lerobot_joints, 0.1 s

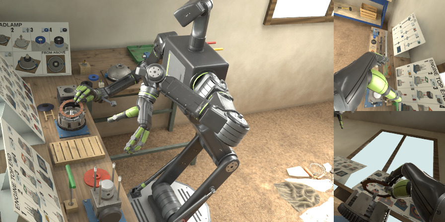R joints -6 39 -16 84 9 57 27, 458 -246 127, 81 57 -13, 8 11 99, 0, tips 15 41 124, 24 54 126, 7 55 125, -10 43 56, -22 42 51. L joints 121 69 -94 121 -118 108 -15, 475 389 430, 79 -3 -61, 19 -94 29, 96, tips 15 12 123, 21 -106 124, 4 -106 125, -13 -107 122, -28 -104 102. Torso joints 440. Base. Camera 808 1262 1186, -40 -72 -57, -91 40 14
{"right_j1.pos": -6.1, "right_j2.pos": 38.9, "right_j3.pos": -16.4, "right_j4.pos": 84.5, "right_j5.pos": 9.2, "right_j6.pos": 56.6, "right_j7.pos": 27.3, "right_grip.pos": 0, "right_thumb_x.pos": 14.8, "right_thumb_y.pos": 40.9, "right_thumb_z.pos": 124.3, "right_index_x.pos": 23.8, "right_index_y.pos": 54.0, "right_index_z.pos": 125.6, "right_middle_x.pos": 6.5, "right_middle_y.pos": 54.7, "right_middle_z.pos": 125.3, "right_ring_x.pos": -9.8, "right_ring_y.pos": 42.8, "right_ring_z.pos": 55.9, "right_little_x.pos": -21.7, "right_little_y.pos": 41.9, "right_little_z.pos": 51.0, "left_j1.pos": 120.9, "left_j2.pos": 69.4, "left_j3.pos": -94.1, "left_j4.pos": 121.4, "left_j5.pos": -118.3, "left_j6.pos": 108.0, "left_j7.pos": -14.9, "left_grip.pos": 100, "left_thumb_x.pos": 15.0, "left_thumb_y.pos": 12.0, "left_thumb_z.pos": 123.1, "left_index_x.pos": 21.1, "left_index_y.pos": -105.7, "left_index_z.pos": 124.2, "left_middle_x.pos": 4.0, "left_middle_y.pos": -106.2, "left_middle_z.pos": 125.3, "left_ring_x.pos": -12.6, "left_ring_y.pos": -106.9, "left_ring_z.pos": 121.5, "left_little_x.pos": -28.2, "left_little_y.pos": -104.4, "left_little_z.pos": 102.2, "t1.pos": 440.4, "forward.pos": 0.0, "left.pos": 0.0, "turn_left.pos": 0.0}

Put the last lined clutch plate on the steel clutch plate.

{"right_j1.pos": -6.8, "right_j2.pos": 39.3, "right_j3.pos": -16.3, "right_j4.pos": 85.3, "right_j5.pos": 9.3, "right_j6.pos": 54.8, "right_j7.pos": 27.2, "right_grip.pos": 0, "right_thumb_x.pos": 16.8, "right_thumb_y.pos": 56.3, "right_thumb_z.pos": 118.4, "right_index_x.pos": 22.0, "right_index_y.pos": 46.1, "right_index_z.pos": 122.7, "right_middle_x.pos": 5.4, "right_middle_y.pos": 48.4, "right_middle_z.pos": 122.1, "right_ring_x.pos": -9.9, "right_ring_y.pos": 42.2, "right_ring_z.pos": 56.1, "right_little_x.pos": -21.1, "right_little_y.pos": 41.1, "right_little_z.pos": 51.5, "left_j1.pos": 120.9, "left_j2.pos": 69.4, "left_j3.pos": -94.1, "left_j4.pos": 121.4, "left_j5.pos": -118.2, "left_j6.pos": 108.0, "left_j7.pos": -14.9, "left_grip.pos": 100, "left_thumb_x.pos": 15.0, "left_thumb_y.pos": 12.0, "left_thumb_z.pos": 123.1, "left_index_x.pos": 21.1, "left_index_y.pos": -105.6, "left_index_z.pos": 124.2, "left_middle_x.pos": 4.0, "left_middle_y.pos": -106.2, "left_middle_z.pos": 125.3, "left_ring_x.pos": -12.6, "left_ring_y.pos": -106.9, "left_ring_z.pos": 121.5, "left_little_x.pos": -28.2, "left_little_y.pos": -104.4, "left_little_z.pos": 102.2, "t1.pos": 440.4, "forward.pos": -0.1, "left.pos": 0.2, "turn_left.pos": 0.0}
